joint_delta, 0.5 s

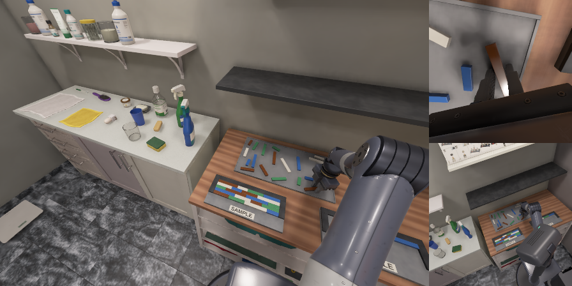R joints 10 57 69 0 55 -127, 597 -96 842, 0 0 -100, -89 -45 0, 22. Torso joints 505. Base. Camera 18 186 1535, 67 29 -69, 40 -92 0

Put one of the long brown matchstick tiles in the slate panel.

R499499501500500501478 B500500500
